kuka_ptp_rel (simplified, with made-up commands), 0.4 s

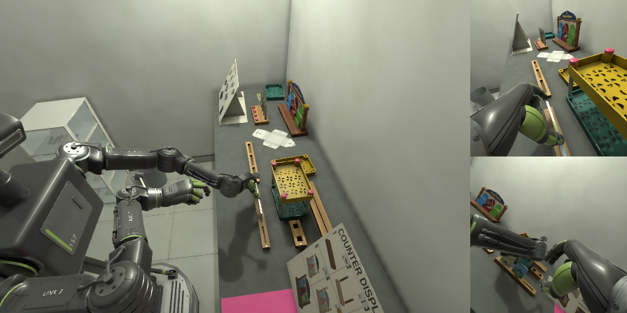R joints 101 9 -103 122 25 -90 106, 454 86 286, 52 14 -84, 81 22 54, 39, tips 15 20 124, 23 74 125, 7 74 125, -10 40 66, -21 39 59. L joints 63 18 -67 61 15 -92 137, 670 239 96, 49 0 -87, -1 -100 -1, 56, tips 15 2 125, 15 -95 125, 6 -43 74, -10 -40 66, -21 -39 59. Torso joints 453. Base. Camera 583 -406 925, 1 72 -69, 99 -9 -8

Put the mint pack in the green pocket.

R: GRIP(39.4)
L: PTP_REL {A1 0.02, A2 -0.12, A3 -0.01, A4 -0.16, A5 -0.02, A6 0.04, A7 0.00}
L: GRIP(53.7)
L: SET_thumb({thumb_x 0.0, thumb_y -5.0, thumb_z 0.0})
L: SET_index({index_x 0.0, index_y 7.1, index_z 0.5})
